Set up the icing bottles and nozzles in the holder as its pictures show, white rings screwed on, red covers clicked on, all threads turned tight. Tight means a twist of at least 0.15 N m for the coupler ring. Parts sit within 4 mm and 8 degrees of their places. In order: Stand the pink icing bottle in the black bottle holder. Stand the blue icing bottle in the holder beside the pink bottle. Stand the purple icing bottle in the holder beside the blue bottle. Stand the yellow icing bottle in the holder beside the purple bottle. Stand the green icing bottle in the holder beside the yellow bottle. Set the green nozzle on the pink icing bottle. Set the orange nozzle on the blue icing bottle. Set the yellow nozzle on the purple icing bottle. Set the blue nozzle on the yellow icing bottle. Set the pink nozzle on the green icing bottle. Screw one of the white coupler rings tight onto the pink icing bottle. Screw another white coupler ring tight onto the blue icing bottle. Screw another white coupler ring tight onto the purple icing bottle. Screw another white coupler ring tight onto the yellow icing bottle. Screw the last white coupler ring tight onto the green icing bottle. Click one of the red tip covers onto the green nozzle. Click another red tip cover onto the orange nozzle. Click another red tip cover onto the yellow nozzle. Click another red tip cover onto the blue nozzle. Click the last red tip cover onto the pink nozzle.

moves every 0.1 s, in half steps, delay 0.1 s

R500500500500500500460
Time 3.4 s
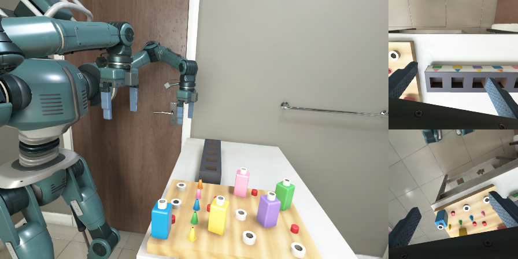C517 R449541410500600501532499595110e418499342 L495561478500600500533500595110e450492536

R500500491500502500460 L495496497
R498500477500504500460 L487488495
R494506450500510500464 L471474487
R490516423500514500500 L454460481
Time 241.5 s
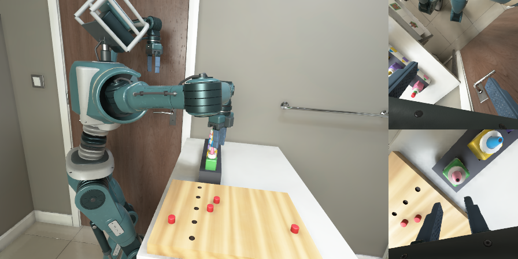C517 R529577445501600502559498581036e504521373 L450516534500600500453500588110e390471577

R491510385499494502500
R492520388
R495540396497496501500
R496562408497494501500
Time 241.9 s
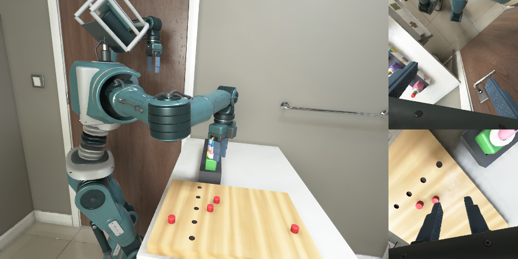C517 R528581422500600502556498583036e486531358 L450516534500600500453500588110e390471577

R496580428498494499500
R496592451500494500500e461520484
R497586471500494500500e481512493
R500564487e496502498
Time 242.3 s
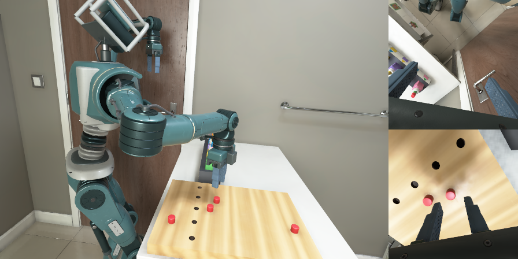C517 R527599411500600502552498585036e477535354 L450516534500600500453500588110e390471577

R500538496e504498502
Re504498502
hold
R500500500
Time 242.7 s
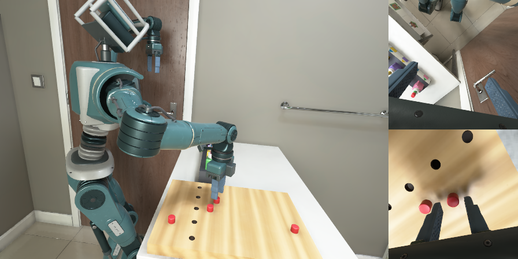C517 R527604410500600502552498585036e477535354 L450516534500600500453500588110e390471577

hold
R500508500
R500520500
R500526500
R500526500
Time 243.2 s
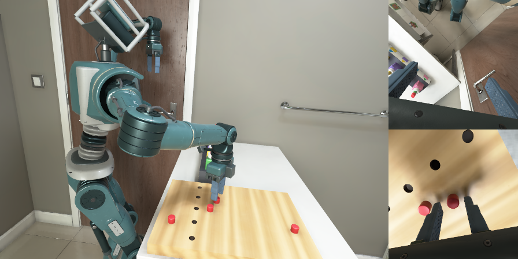C517 R527607410500600502552498585036e478535355 L450516534500600500453500588110e390471577

R498520499
R500510500
hold
hold
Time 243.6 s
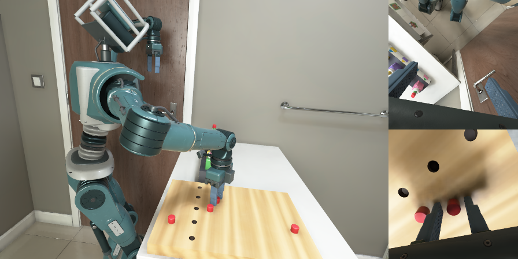C517 R527610410500600502552498585036e479534355 L450516534500600500453500588110e390471577

R500500500499500502473
hold
hold
hold
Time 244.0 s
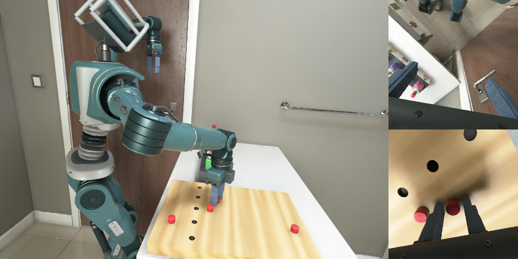C517 R527610410500600501552499585022e480534355 L450516534500600500453500588110e390471577

hold
hold
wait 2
R500482500
R501460503
